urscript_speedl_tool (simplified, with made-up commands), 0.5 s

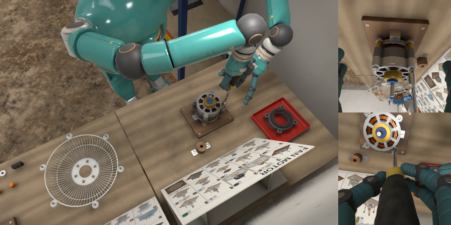R 184 674 457, 0 100 0, 77 -1 64, 15, tips 0 -17 145, 12 15 146, -12 16 146. L 227 796 531, -50 82 -28, 49 -1 -87, 126, tips 0 75 146, 12 -74 147, -12 -74 147. Base. Camera 930, -2 88 47, 100 3 0

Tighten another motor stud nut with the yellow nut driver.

right: speedl(in_tool([0.005, 0.008, 0.001, -0.01, 0.00, -2.23]), a=5)
right: rq_move(254)
right: set_thumb([0.000, 0.000, 0.000])
right: set_index([0.000, 0.000, 0.000])
right: set_middle([0.000, 0.000, 0.000])
left: speedl(in_tool([0.000, 0.000, 0.000, 0.00, 0.00, 0.00]), a=5)
left: rq_move(0)
left: set_thumb([0.000, 0.000, 0.000])
left: set_index([0.000, 0.000, 0.000])
left: set_middle([0.000, 0.000, 0.000])
set_base([0.000, 0.000, 0.000])
